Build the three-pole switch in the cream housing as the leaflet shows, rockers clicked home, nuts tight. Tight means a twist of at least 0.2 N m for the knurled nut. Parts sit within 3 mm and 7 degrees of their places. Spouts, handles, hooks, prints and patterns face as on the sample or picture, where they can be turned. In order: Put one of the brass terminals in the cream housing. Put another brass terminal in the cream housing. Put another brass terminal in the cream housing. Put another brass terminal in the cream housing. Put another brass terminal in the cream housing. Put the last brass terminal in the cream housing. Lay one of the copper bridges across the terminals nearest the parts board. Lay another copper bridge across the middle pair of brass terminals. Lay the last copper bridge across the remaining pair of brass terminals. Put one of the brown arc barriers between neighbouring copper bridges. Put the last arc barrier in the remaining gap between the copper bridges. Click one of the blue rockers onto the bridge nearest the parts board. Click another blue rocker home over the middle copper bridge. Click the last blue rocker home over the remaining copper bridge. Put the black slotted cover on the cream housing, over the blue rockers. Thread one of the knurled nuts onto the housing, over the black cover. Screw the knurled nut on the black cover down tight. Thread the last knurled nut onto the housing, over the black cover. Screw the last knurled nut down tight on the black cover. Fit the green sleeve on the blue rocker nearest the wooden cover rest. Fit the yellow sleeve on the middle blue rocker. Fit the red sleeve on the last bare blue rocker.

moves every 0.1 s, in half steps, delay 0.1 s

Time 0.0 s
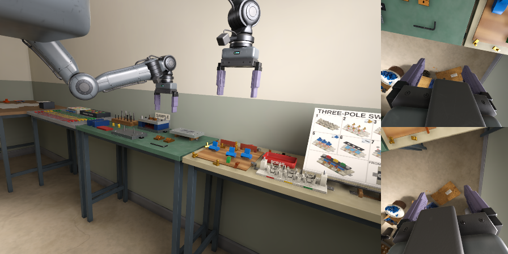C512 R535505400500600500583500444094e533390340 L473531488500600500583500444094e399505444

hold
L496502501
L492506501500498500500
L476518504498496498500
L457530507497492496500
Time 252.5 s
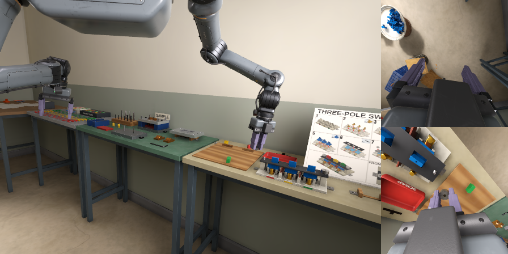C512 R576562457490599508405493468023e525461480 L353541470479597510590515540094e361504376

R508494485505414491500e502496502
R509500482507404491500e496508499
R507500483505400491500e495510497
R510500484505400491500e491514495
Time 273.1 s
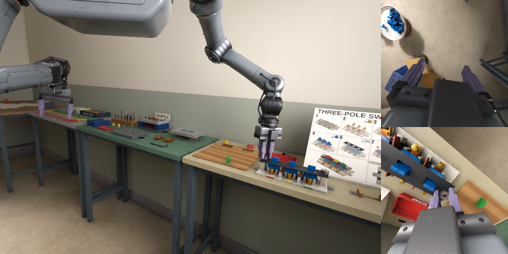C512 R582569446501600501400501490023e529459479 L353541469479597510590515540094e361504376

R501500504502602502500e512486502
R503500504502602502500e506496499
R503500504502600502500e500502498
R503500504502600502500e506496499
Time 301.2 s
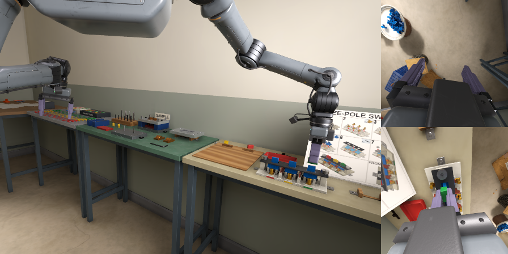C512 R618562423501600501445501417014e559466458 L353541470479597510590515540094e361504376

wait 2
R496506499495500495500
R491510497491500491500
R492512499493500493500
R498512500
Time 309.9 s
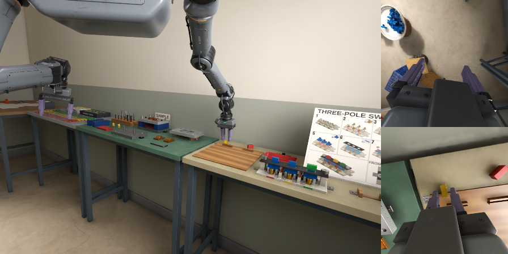C512 R559578538511598515585498447030e514468478 L353541469479597510590515540094e361504376

R502510502
hold
R500502500
R500502500500500500470
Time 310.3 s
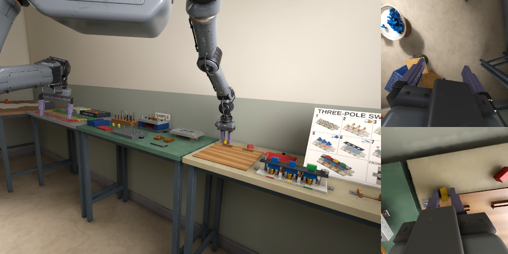C512 R559581539511598515585498447030e520470476 L353541470479597510590515540094e361504376

R502500500
hold
hold
hold
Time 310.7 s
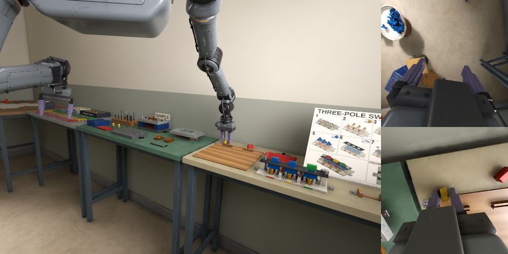C512 R560581539511598515585498447023e521470476 L353541470479597510590515540094e361504376

hold
hold
hold
R500492500
R500482500
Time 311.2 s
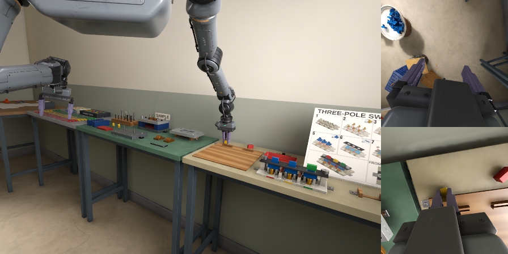C512 R560581538511598515585498447014e521470476 L353541470479597510590515540094e361504376

R498468498500502500500
R503458491500506500500
R513464469498516500500
R525478441496528499500e459484511
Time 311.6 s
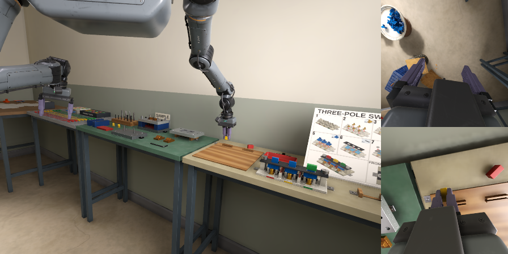C512 R560573537512598514583498444014e512467479 L352541470479597510590515540094e361504376

R533486418496536499500e459486507
R539486403496540499500e464492504
R542484398495544497500e472494503
R542484398495544495500e480494501
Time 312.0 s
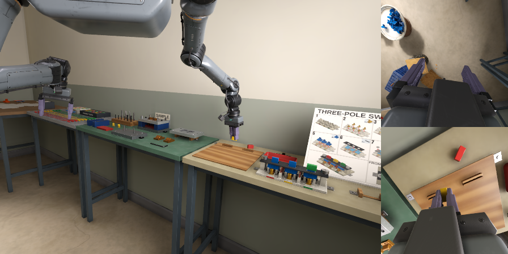C512 R568570518516598508564496423014e502464480 L353541469479597510590515540094e361504376

R542484396497544494500
R542484398497544494500
R542484398497542494500
R542484398499542494500e509498503
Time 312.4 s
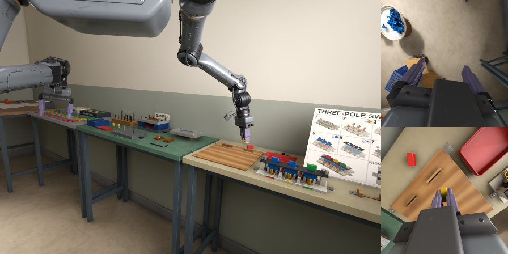C512 R578566495521598499534492406014e499463480 L353541470479597510590515540094e361504376

R542486398501544492500e512498502
R544484398498544490500e516502499
R542482398498542490500e520504499
R540484398500542490500e524506498
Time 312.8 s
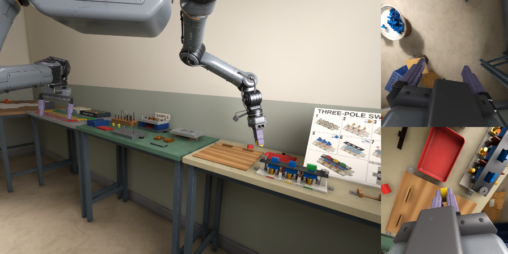C512 R587562472526596491501491400014e501464481 L353541470479597510590515540094e361504376

R542484398502542488500e530506497
R542484398502540488500
R542484398502540488500
R541488402502540488500
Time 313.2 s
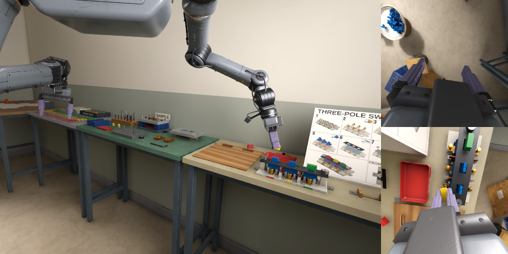C512 R597559449530594484468494405014e508465480 L353541470479597510590515540094e361504376

R534504420502536488500
R525518439502528489500
R513520466503516493500
R506514487501506496500e510504496
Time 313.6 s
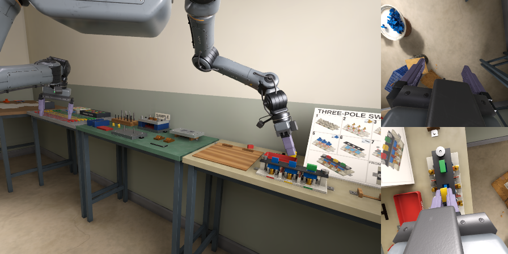C512 R603560432533592478446499416014e516469477 L353541469479597510590515540094e362504376

R502510498
R502506502
R500504500
R500502500
